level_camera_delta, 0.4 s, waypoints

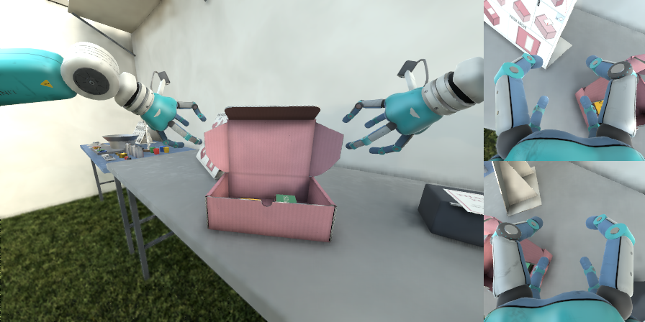R 280 33 381, -25 50 83, 63 73 -25, 79, tips 0 -46 123, 46 0 123, 0 46 123, -46 0 123. L -138 31 446, 50 50 71, 68 -73 5, 80, tips 0 47 123, 46 0 123, 0 -46 123, -46 0 123. Base. Head 10 14. Camera 226, 0 25 97, 100 0 0

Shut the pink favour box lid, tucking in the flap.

R474498511501500501501t500500500i500500500m500500500r499500500 L528499503501500499501t500500500i500500500m500500500r500500500 B500500500
